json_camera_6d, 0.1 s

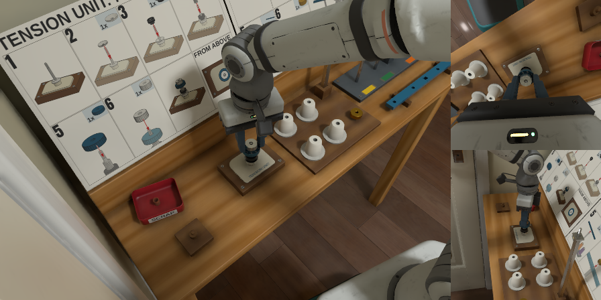R 53 -15 736, 6 60 80, -95 27 -13, 31. Camera 676, -6 -60 -80
{"arm": {"position": [0.053, -0.015, 0.736], "rotation": [0.297, 0.752, -0.588, -0.953, 0.275, -0.130], "gripper": 0.031}}

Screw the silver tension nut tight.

{"arm": {"position": [0.052, -0.015, 0.735], "rotation": [0.563, 0.640, -0.523, -0.824, 0.484, -0.295], "gripper": 0.031}}
